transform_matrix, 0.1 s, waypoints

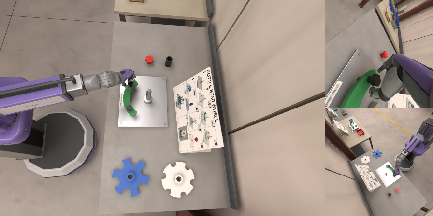R 673 185 89, 40 -15 -90, 33 94 -1, 26, tips 15 15 122, 15 77 123, 7 35 83, -9 30 75, -18 31 65. Base. Camera 702 -308 1054, 14 31 -94, 99 -9 12
matrix: -0.854 0.330 0.402 0.673 0.293 0.944 -0.152 0.185 -0.429 -0.012 -0.903 0.089; gripper: 0.026; thumb: 0.015 0.015 0.122; index: 0.015 0.077 0.123; middle: 0.007 0.035 0.083; ring: -0.009 0.030 0.075; little: -0.018 0.031 0.065
base: 0.000 0.000 0.000

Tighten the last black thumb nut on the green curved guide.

matrix: -0.854 0.330 0.402 0.655 0.293 0.944 -0.152 0.187 -0.429 -0.012 -0.903 0.088; gripper: 0.025; thumb: 0.015 0.016 0.122; index: 0.014 0.077 0.123; middle: 0.006 0.036 0.086; ring: -0.008 0.032 0.078; little: -0.018 0.033 0.070
